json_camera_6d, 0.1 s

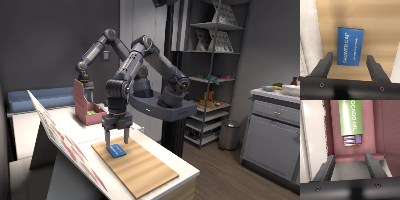R -413 9 1176, 15 99 -1, -81 12 -58, 60. L -132 173 729, -5 96 27, 84 -11 54, 67. Base. Camera 1271, 5 -96 -27
{"right": {"position": [-0.413, 0.009, 1.176], "rotation": [0.572, -0.101, -0.814, -0.805, 0.118, -0.581], "gripper": 0.060}, "left": {"position": [-0.132, 0.173, 0.729], "rotation": [-0.547, -0.252, 0.798, 0.835, -0.106, 0.539], "gripper": 0.067}, "base": [0.000, 0.000, 0.000]}

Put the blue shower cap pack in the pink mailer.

{"right": {"position": [-0.413, 0.012, 1.177], "rotation": [0.569, -0.100, -0.816, -0.808, 0.116, -0.577], "gripper": 0.060}, "left": {"position": [-0.138, 0.190, 0.740], "rotation": [-0.548, -0.251, 0.798, 0.835, -0.106, 0.540], "gripper": 0.067}, "base": [0.000, 0.000, 0.000]}
